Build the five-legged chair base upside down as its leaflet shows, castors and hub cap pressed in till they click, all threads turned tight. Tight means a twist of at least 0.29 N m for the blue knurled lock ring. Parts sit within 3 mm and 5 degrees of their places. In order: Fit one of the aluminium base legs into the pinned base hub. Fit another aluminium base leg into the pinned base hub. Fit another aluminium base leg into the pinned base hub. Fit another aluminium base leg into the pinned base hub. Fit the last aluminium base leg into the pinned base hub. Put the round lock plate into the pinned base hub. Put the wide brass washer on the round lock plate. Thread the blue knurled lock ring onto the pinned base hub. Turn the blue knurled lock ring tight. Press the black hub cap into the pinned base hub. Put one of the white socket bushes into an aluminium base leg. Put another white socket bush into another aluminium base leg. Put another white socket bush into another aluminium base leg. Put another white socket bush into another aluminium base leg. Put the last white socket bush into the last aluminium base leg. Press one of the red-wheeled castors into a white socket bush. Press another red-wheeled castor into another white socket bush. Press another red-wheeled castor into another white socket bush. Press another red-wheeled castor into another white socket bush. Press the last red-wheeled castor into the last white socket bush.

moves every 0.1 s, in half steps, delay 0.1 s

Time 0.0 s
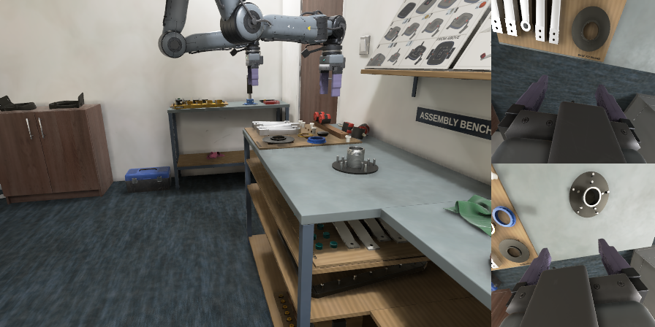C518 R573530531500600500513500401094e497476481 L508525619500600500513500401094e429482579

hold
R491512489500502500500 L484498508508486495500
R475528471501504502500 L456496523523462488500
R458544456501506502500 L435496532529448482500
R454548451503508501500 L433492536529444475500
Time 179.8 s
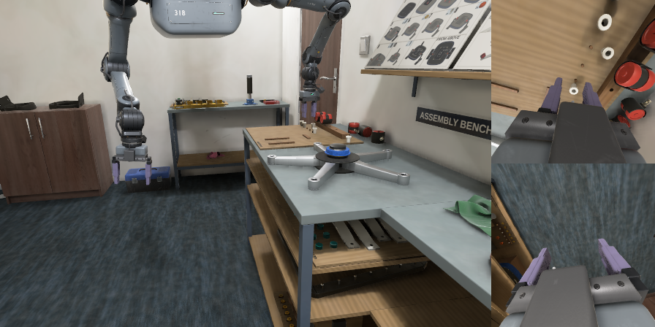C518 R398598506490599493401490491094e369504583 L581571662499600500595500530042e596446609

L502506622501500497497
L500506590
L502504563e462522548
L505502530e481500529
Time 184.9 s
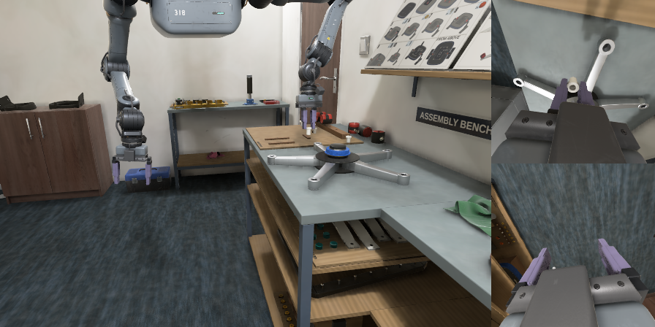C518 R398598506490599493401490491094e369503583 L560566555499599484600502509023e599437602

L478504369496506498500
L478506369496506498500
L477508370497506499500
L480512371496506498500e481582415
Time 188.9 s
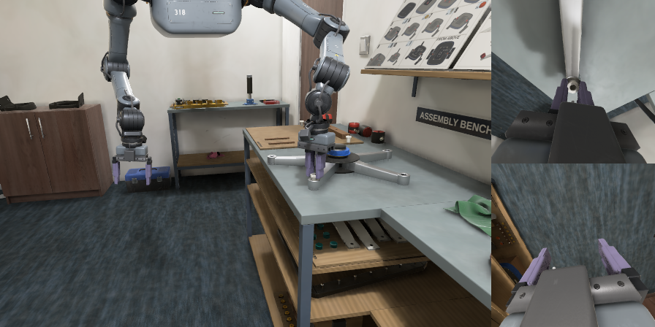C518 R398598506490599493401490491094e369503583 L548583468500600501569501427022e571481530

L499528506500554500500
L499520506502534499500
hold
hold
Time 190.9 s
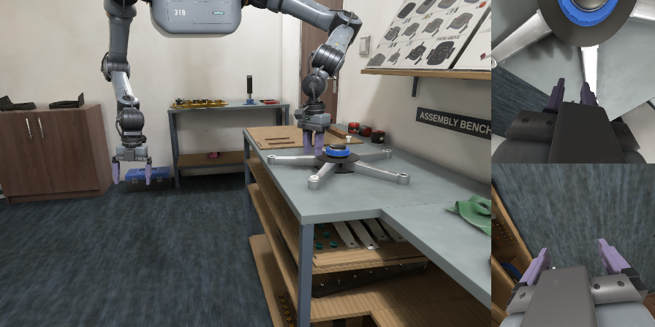C518 R398598506490599493401490491094e369503583 L552573498500600499564500423033e588474551

L519496627500472500500
L518496629500472500500
L517496627501472502500
L518498626501472502503
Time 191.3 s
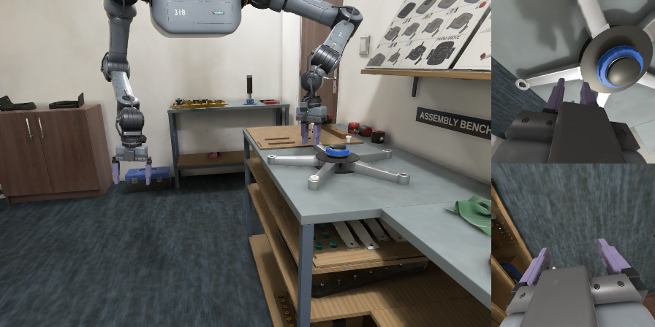C518 R398598506490599493401490491094e369503583 L556572526500600499580500439033e597467574

L520498625500472500500
L518500626500472500500
L519500627500474500500
L519500627500474500500
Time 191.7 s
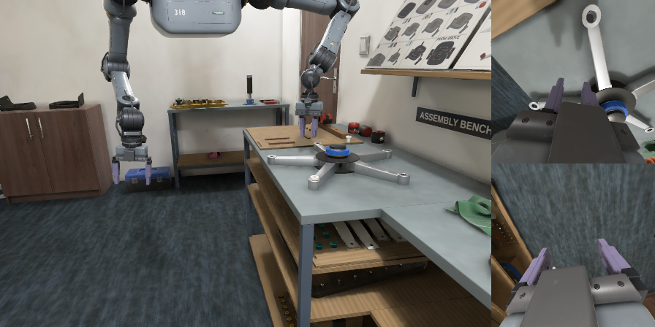C518 R398598506490599493401490491094e369503583 L560572555500600500591500458036e600453593

L518500626500472500500
L517500624500474500500
L517500624498474501500
L518500626498472501500
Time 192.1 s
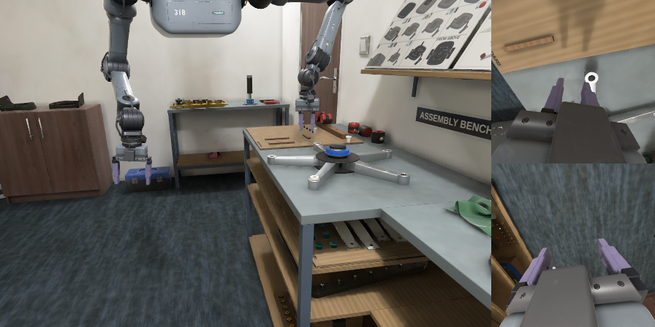C518 R398598506490599493401490491094e369503583 L564572583500600500597500478036e599437604

L519500627500472500500
L520502625500474500503
L520502625500474500500
L518500626499472498500
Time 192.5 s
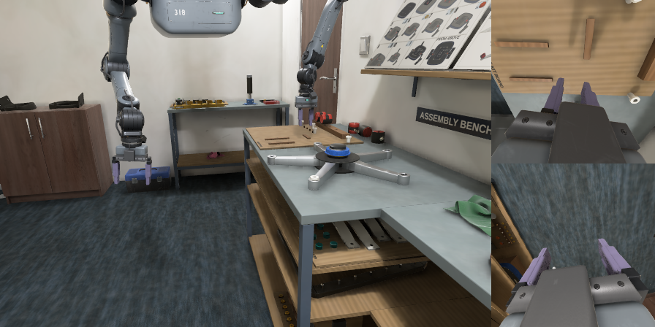C518 R398598506490599493401490491094e369503583 L568572612500600500600500499036e598432606

L518500626499472498500
L518502626500472500500
L520504625500474500500
L518504626500474500500
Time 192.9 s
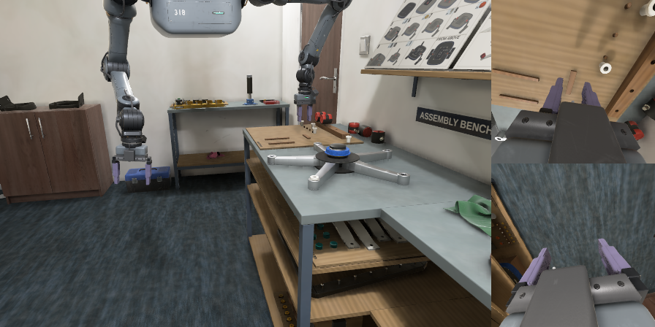C518 R398598506490599493401490491094e369503583 L572572640500600500598500520039e597438607

L517504627500472500500
L518506626499472498500
L520506625501472497500
L517506624502472499500
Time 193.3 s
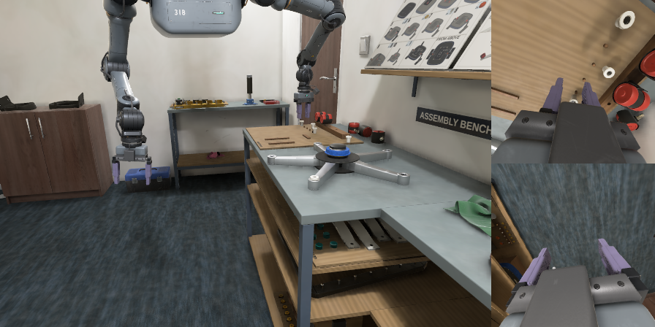C518 R398598506490599493401490491094e369503583 L576573669500600499592500540039e593455612

L517508617502474499500
L517508605501478497500
L514506586501482497500
L510504565501486497500
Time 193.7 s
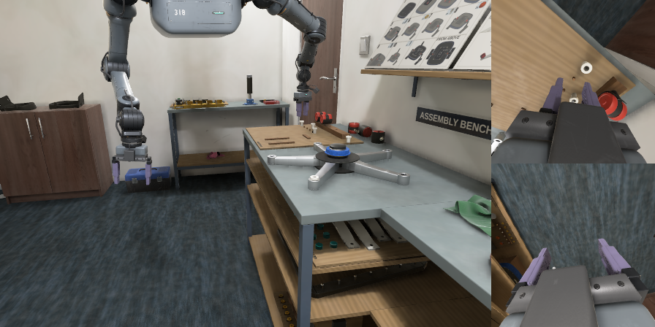C518 R398598506490599493401490491094e369503583 L579574693499600500583501557039e579469627

L510504534501492497500
L506502510
hold
L503500501
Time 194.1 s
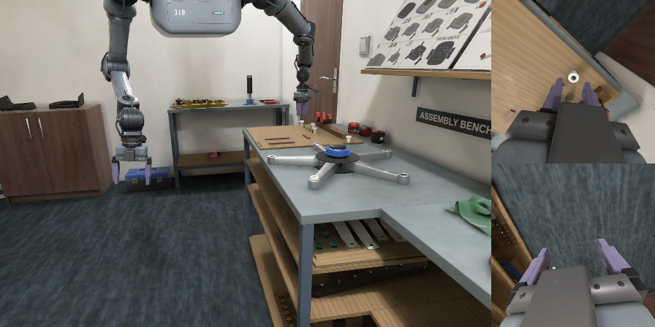C518 R398598506490599493401490491094e369503583 L580575700500600500579500561039e569471636

L501500502500500500500
hold
hold
L500526500
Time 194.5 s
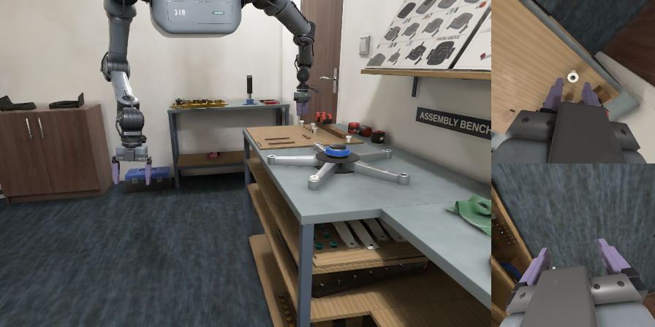C518 R398598506490599493401490491094e369503583 L580575700500600500579500561039e569471636

L500550500
L497548499
L498532501
L501514502
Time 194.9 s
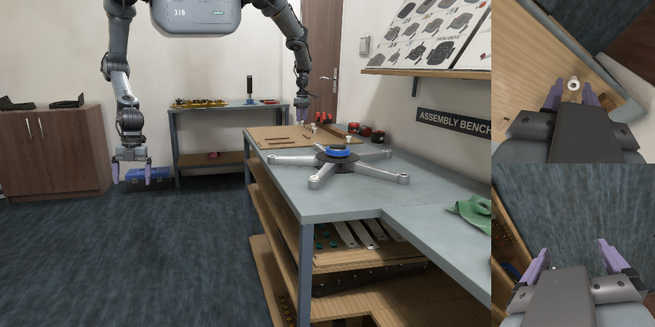C518 R398598506490599493401490491094e369503583 L580583700500600500579500561039e561475640

L503504501
hold
L500500500500500500461
hold
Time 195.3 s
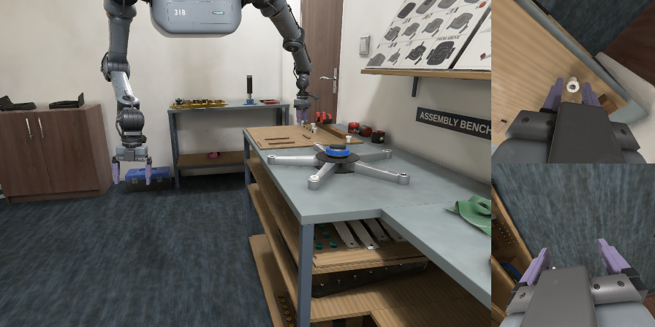C518 R398598506490599493401490491094e369503583 L580584700500600500579500561039e558476642

hold
hold
hold
hold
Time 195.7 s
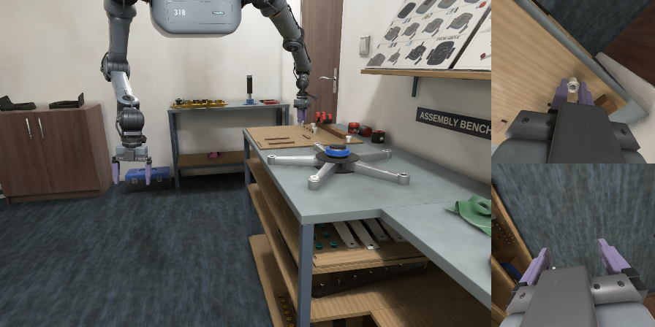C518 R398598506490599493401490491094e369503583 L580584700500600500579500561023e558476642

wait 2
L500488500
L498474497
L496476474500508500500
L486482452499516503500
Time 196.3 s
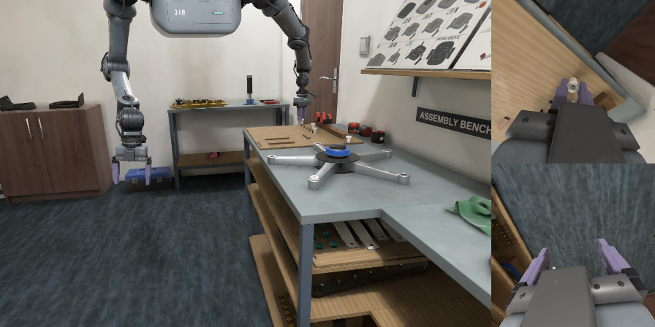C518 R398598506490599493401490491094e369503583 L580581699500600500580500560023e563474639

L478482431498522504500
L470480419498526504500
L466480410499530506500e572446438
L460480393497534507500
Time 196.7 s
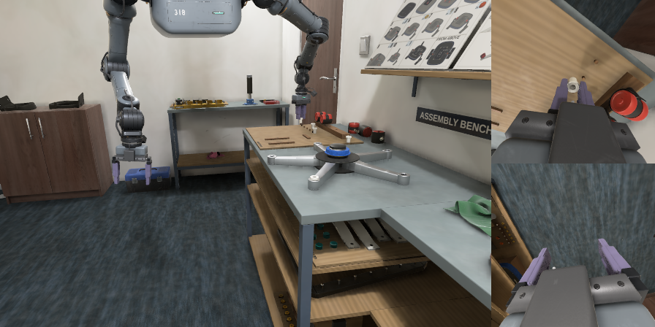C518 R398598506490599493401490491094e369503583 L575577683499600499590501544023e581469624

L458482378494538506500
L455484373494538506500
L455488373494538506500
L455492373494538506500
